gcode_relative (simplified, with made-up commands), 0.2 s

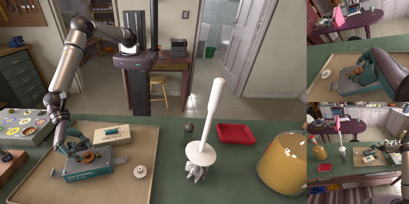R 768 76 103, -1 77 -64, 100 1 0, 22, tips 15 21 124, 15 72 125, 7 44 74, -10 40 66, -21 39 59. Base. Camera 1028 398 536, -80 -19 -57, -22 97 -2

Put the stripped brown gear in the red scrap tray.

G91 G1 X1.0 Y-0.5 Z-8.3 A0.0 B0.0 C0.0 S14.9
M100 (thumb) 0.1 4.9 0.0
M100 (index) 0.0 -4.8 0.0
